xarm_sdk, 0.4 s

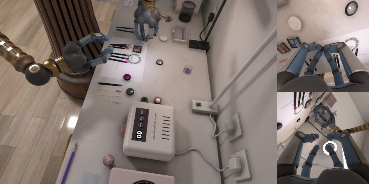R 614 -95 916, 0 100 0, 0 0 100, 43, tips 0 -31 179, 31 0 179, 0 31 178, -32 0 179. L 566 172 805, 0 -1 -100, 96 -27 1, 16, tips 0 18 177, 19 0 178, -1 -18 177, -20 0 178. Camera 1131 -360 1442, -40 38 -84, 61 79 7
right.set_servo_cartesian([613.5, -94.6, 916.1, 90.1, 0.2, 179.8])
right.set_gripper_position(186)
right.move_thumb(0.0, -31.4, 179.1)
right.move_index(31.2, 0.0, 178.8)
right.move_middle(-0.2, 31.1, 178.4)
right.move_ring(-31.8, 0.0, 178.7)
left.set_servo_cartesian([566.4, 172.2, 804.8, 179.7, 0.4, 74.2])
left.set_gripper_position(70)
left.move_thumb(0.0, 17.5, 177.1)
left.move_index(19.0, 0.5, 177.9)
left.move_middle(-0.6, -18.3, 177.1)
left.move_ring(-19.7, 0.3, 177.7)

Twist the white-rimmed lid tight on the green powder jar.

right.set_servo_cartesian([613.6, -94.6, 916.1, 90.1, 0.2, 179.8])
right.set_gripper_position(187)
right.move_thumb(0.0, -31.5, 179.1)
right.move_index(30.8, 0.0, 178.7)
right.move_middle(-0.2, 31.2, 178.4)
right.move_ring(-31.1, 0.0, 178.7)
left.set_servo_cartesian([573.6, 155.4, 835.8, 178.6, 8.3, 80.4])
left.set_gripper_position(6)
left.move_thumb(0.0, 14.5, 175.8)
left.move_index(11.0, 0.2, 174.0)
left.move_middle(-0.4, -12.5, 174.4)
left.move_ring(-12.1, 0.2, 173.9)
